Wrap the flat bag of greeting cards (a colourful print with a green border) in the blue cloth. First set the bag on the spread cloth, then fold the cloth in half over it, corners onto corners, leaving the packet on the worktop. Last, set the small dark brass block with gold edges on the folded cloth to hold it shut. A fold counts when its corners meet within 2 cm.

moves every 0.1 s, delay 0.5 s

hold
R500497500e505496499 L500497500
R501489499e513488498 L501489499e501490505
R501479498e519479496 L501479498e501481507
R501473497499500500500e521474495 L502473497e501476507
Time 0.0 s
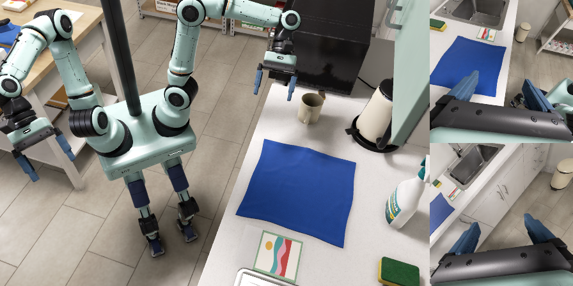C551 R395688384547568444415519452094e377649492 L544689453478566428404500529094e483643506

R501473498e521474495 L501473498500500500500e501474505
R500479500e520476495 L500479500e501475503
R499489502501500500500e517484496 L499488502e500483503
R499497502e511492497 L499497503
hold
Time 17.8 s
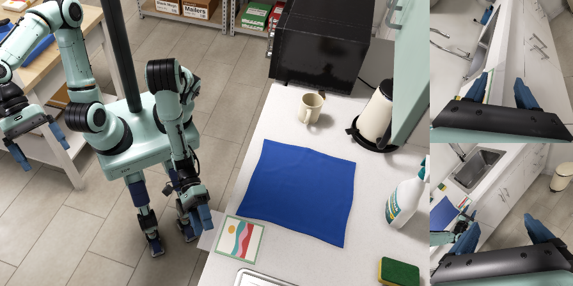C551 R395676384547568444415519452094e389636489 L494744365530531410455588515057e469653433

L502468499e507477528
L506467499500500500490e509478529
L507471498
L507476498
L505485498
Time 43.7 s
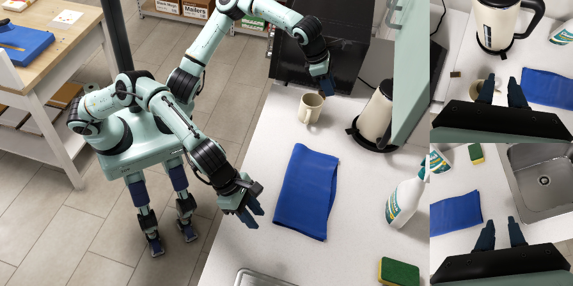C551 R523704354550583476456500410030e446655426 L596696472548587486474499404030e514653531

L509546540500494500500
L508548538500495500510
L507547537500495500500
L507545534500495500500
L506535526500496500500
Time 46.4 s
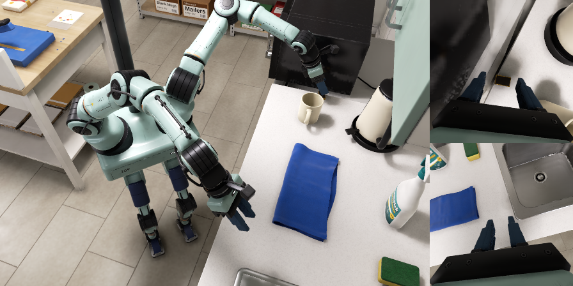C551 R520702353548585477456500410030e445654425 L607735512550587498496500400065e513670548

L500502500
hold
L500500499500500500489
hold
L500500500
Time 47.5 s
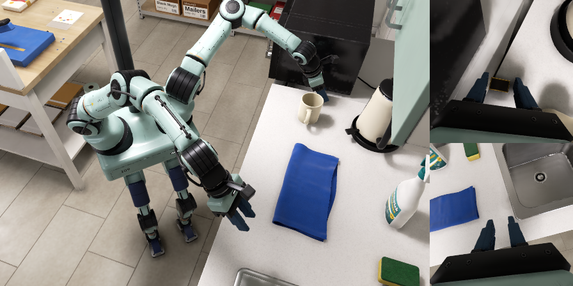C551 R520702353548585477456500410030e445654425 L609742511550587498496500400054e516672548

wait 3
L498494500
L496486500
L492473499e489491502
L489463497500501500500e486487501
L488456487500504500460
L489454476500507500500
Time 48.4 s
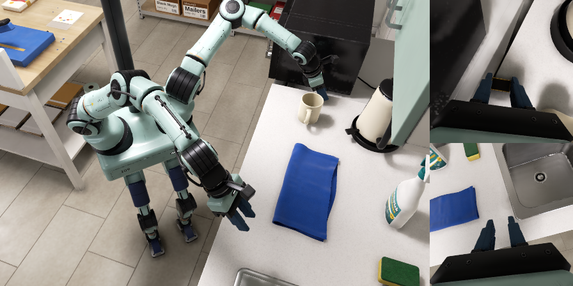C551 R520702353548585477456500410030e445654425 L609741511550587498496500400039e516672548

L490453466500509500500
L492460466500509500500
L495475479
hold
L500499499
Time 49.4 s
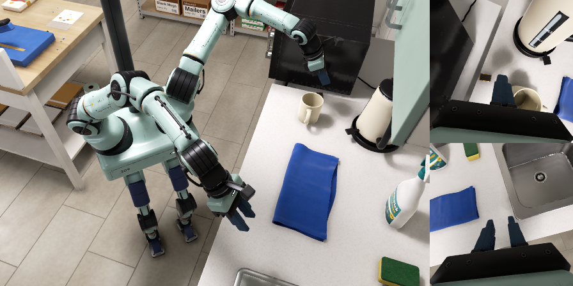C551 R520702353548585477456500410030e445654425 L602714498550586492484500401000e510662544

L501527523500499500540
L501531523500499500540
L501528518500499501527
L500521513
L500512506500500500500
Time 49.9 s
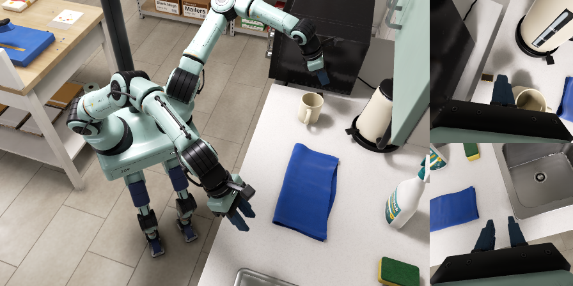C551 R520702353548585477456500410030e445654425 L602718502550587492484500401006e510664546

hold
hold
hold
L502505500500499500500
L504510500
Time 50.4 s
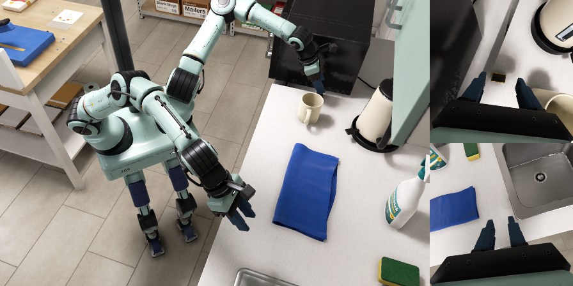C551 R520702353548585477456500410030e445654425 L603729510549587492485500401064e509669550

L507519499500498500500
L508524499500497500500
L508525499
L506521499
L503515499
L501510500
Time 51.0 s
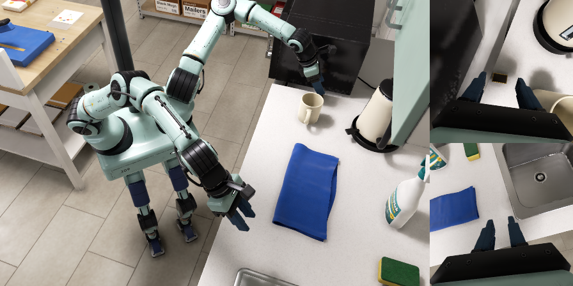C551 R520702353548585477456500410030e445654425 L603731510549587493486500401064e510670550

L500505500
hold
hold
L500500500500500500490
hold
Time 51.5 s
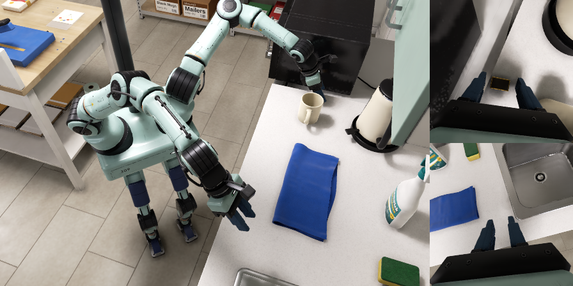C551 R520702353548585477456500410030e445654425 L606741509549587494489500401064e514673549

hold
hold
L500500500500500500460
L500500500500500500460
L500500500500500500490
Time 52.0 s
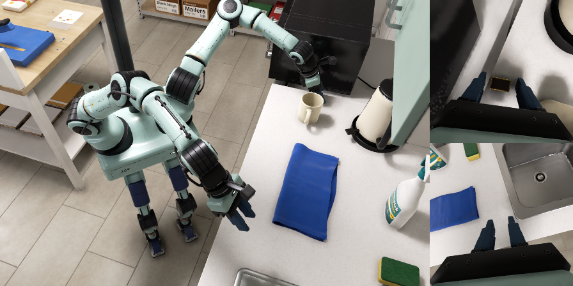C551 R520702353548585477456500410030e445654425 L606742509549587494489500401054e514673549

L500500500500500500490
L500500500500500500490
hold
hold
hold
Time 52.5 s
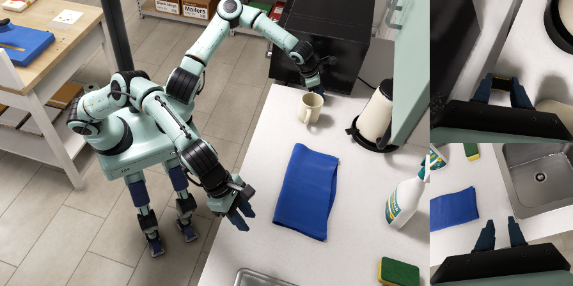C551 R520702353548585477456500410030e445654425 L606742509550587494489500401039e514673549

L498494500
L496485500
L491472500
L484463500
L473459496e474481503
L463460491
L455462488500501500500
L450464486
L448465485500502501500
L448465485e462492507
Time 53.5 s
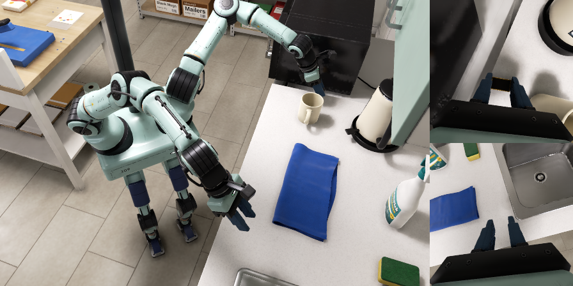C551 R520702353548585477456500410030e445654425 L602731510550587494489500401039e508667550

L448465485e465497508
L448465485500501500500
L448465485
L449465484500502500500
L454470477
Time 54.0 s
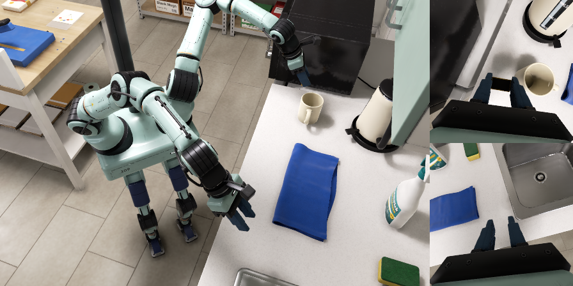C551 R520702353548585477456500410030e445655425 L581714504550587494487500401039e490659552

L461477468499502501500
L472486455500502501500e507484486
L480493444500503501500
L484497437500503500500
L485499436499503500500
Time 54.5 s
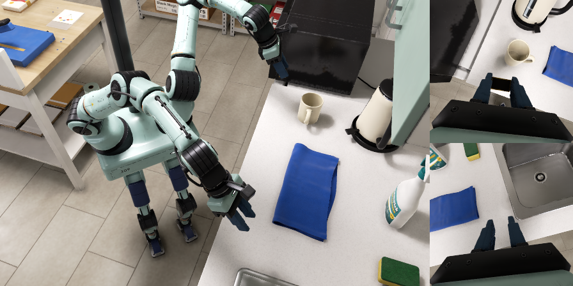C551 R520702353548585477456500410030e445654425 L558698497550586493485501401039e476658554

L485499437
L487499437499503500500
L492502439
L500508442499503500500
L513517448
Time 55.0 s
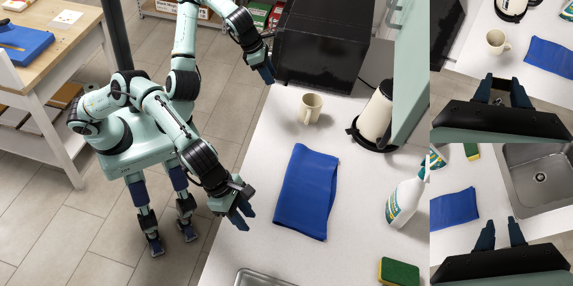C551 R520702353548585477456500410030e445654425 L546693474549587491482501402039e482648543

L525525453500502499500
L533530456
L536532457
L537532457499502500500
L537532458
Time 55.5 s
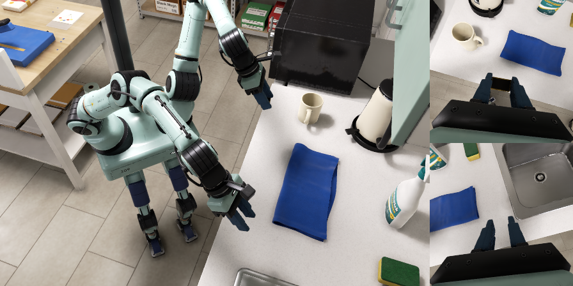C551 R520702353548585477456500410030e445654425 L542695446549587489478500402039e492637522

L537531458
L537531458500501499500
L537531458
L536532459499502499500
L533533466
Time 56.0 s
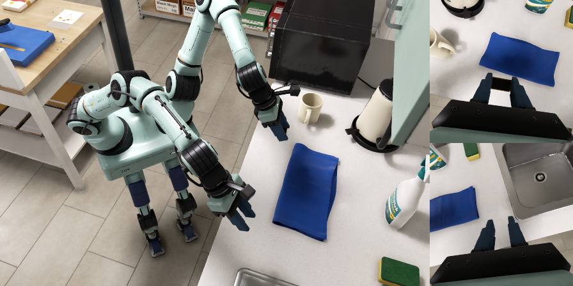C551 R520702353548585477456500410030e445654425 L557709426548587488476500403039e501634495

L527534475
L518533486
L511530494500500499500
L506522499
L502514501
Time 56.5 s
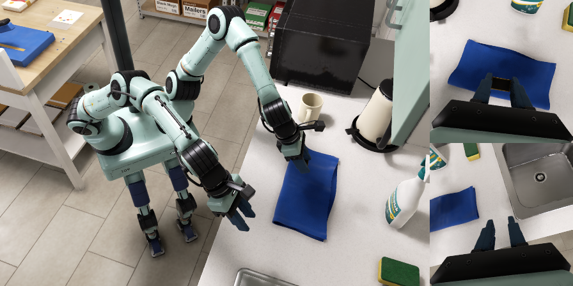C551 R520702353548585477456500410030e445654425 L573724406548587487474500403039e511642470

hold
hold
hold
hold
L501500500
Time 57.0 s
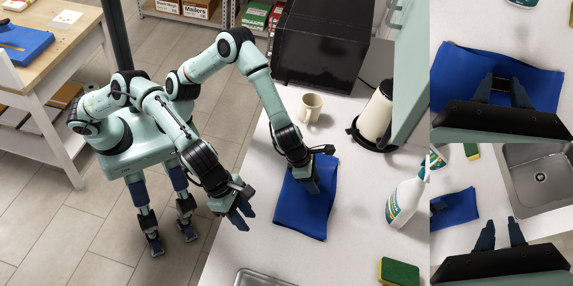C551 R520702353548585477456500410030e445654425 L579737401549586487474500404039e515648461

L501500500500500500507
hold
L500499500500500500518
L499497500
L498493500
L495484501
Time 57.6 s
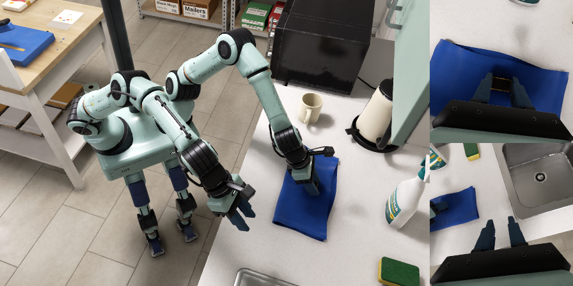C551 R520702353548585477456500410030e445654425 L579738401549586487474500404039e515648461

L491475503
L481467505
L472463507
L465461509
L462461511
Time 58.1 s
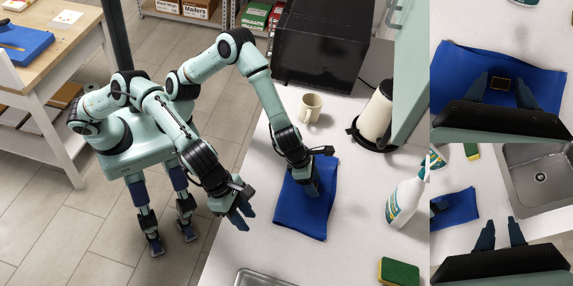C551 R520702353548585477456500410030e445654425 L579736401549586487474500404057e514647463

L460460511
L461462511
L468468509
L477477507
L487488503
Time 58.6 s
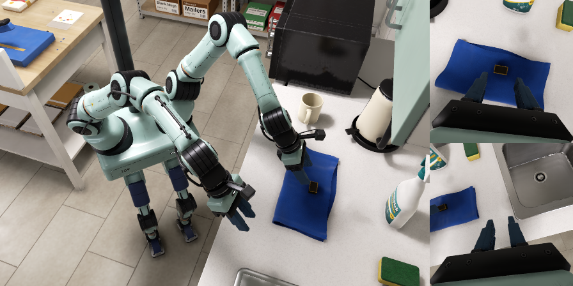C551 R520702353548585477456500410030e445654425 L566719404549586486473500404057e508639475

hold
L499499500
hold
hold
hold
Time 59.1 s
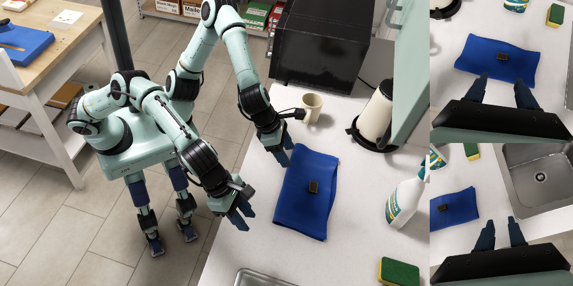C551 R520702353548585477456500410030e445654425 L553706408549586486473500404057e503635485

hold
hold
hold
hold
hold
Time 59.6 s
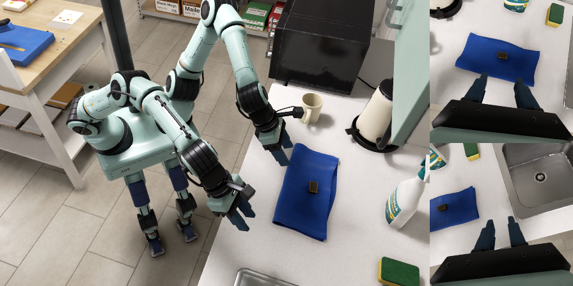C551 R520702353548585477456500410030e445654425 L553706408549586487474500404057e503635485

hold
hold
hold
hold
hold
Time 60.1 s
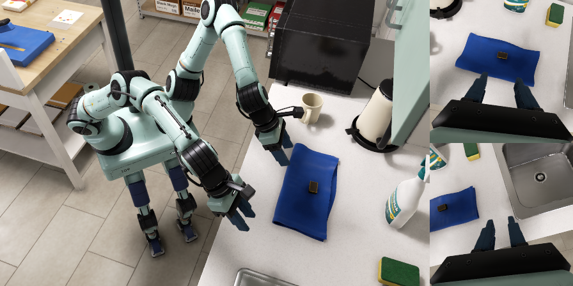C551 R520702353548585477456500410030e445654425 L553706408549586487474500404057e503635485

done
